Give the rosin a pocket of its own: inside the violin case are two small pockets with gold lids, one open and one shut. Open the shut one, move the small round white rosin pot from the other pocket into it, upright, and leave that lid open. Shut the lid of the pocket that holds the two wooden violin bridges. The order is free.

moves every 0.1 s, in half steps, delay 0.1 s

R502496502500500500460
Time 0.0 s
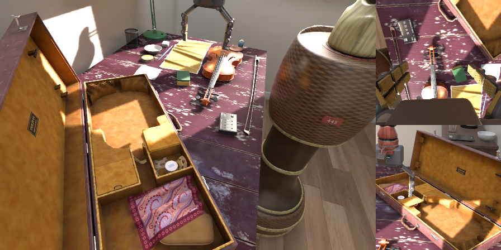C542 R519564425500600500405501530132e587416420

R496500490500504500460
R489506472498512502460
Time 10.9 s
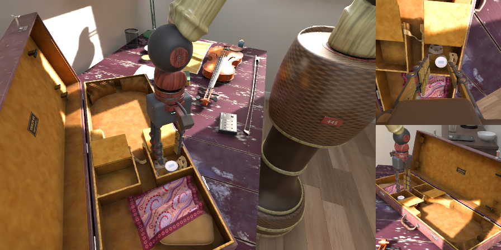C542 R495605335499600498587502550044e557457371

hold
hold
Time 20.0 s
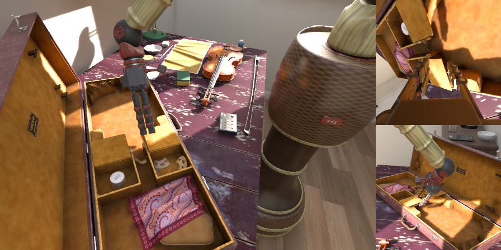C542 R475608363523582447495555583043e537480407

R517442463523492517500
R524442451529492517500
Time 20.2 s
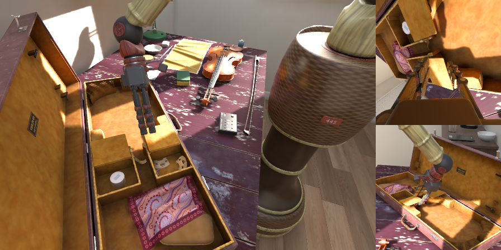C542 R476605361521585452492551586044e539475404

R526448445531490517500
R526454447533490517500
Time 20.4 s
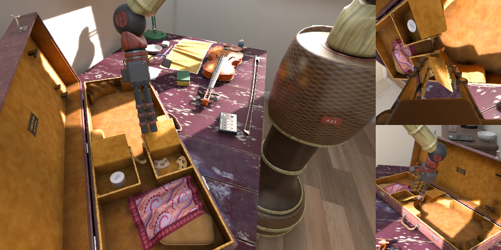C542 R478600357517591461486541590043e543466398

R526464447533490517500
R528472447533488517500
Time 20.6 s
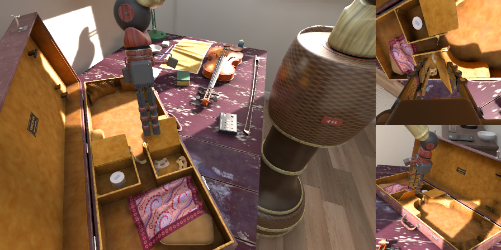C542 R481595351512595473481529594043e548459391

R528490451533488517500
R525504459536490515500
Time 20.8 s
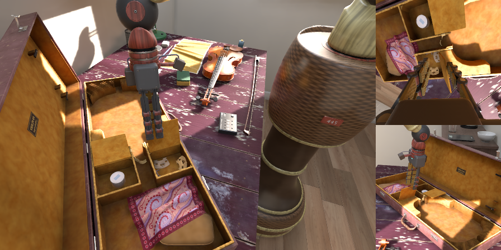C542 R483593346507599485476517596043e553455384

R525516467536492515500
R521518469536492515500
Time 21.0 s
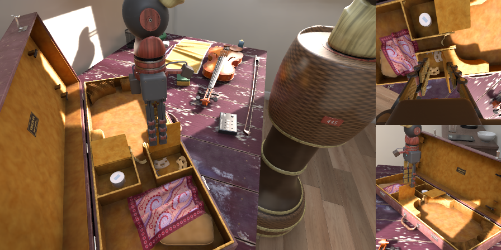C542 R486594341502600497471503596043e556454377

R521522469534490513500
R519526467534490513500
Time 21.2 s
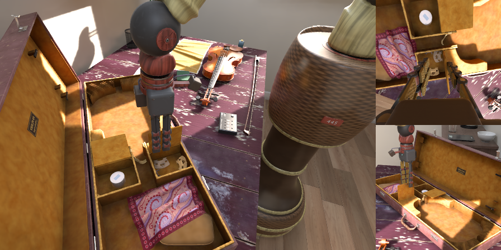C542 R488596338496599509469490594043e558456370

R517532467534490513500
R515536468530490511500
